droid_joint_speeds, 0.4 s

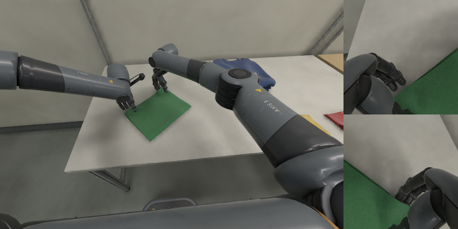R joints 82 17 -77 44 87 -62 1, 707 2 864, -23 -19 -95, 72 63 -30, 49, tips 16 15 125, 26 79 126, 6 82 126, -16 81 122. L joints 102 58 -119 109 78 -58 113, 580 164 865, -24 -19 -95, -75 -59 30, 49, tips 17 -16 125, 27 -81 126, 6 -81 125, -16 -81 122. Torso joints 617. Base. Head -5 52. Camera 125 -6 1364, 61 -5 -79, -9 -100 0

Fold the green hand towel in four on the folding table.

[-0.06, 0.08, 0.06, 0.16, -0.10, 0.04, 0.08, 0.33, 0.000, 0.005, 0.001, 0.001, 0.009, 0.000, 0.000, 0.000, 0.000, 0.000, 0.004, -0.002, 0.00, -0.01, -0.03, 0.02, -0.10, 0.00, 0.08, 0.32, 0.000, -0.005, 0.001, -0.001, 0.002, 0.000, 0.000, 0.000, 0.000, 0.000, -0.004, 0.000, 0.006, 0.000, 0.000, 0.000, 0.00, 0.00]
